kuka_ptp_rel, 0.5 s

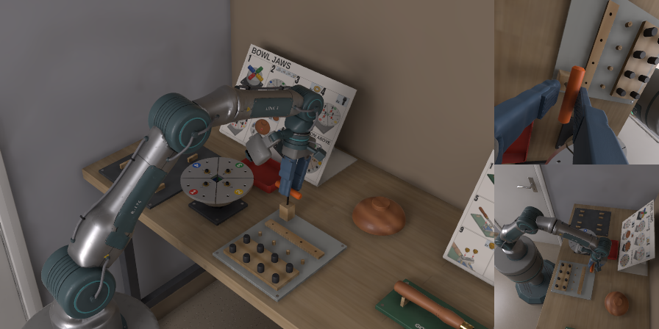R joints 47 39 70 -2 84 -96, 432 -446 99, -18 15 -97, -73 64 24, 26. Torso joints 75. Base. Camera -977 -443 1202, 81 6 -59, 6 -100 -1

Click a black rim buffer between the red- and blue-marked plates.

PTP_REL {A1 0.43, A2 -7.15, A3 7.53, A4 0.30, A5 -2.69, A6 -0.47}
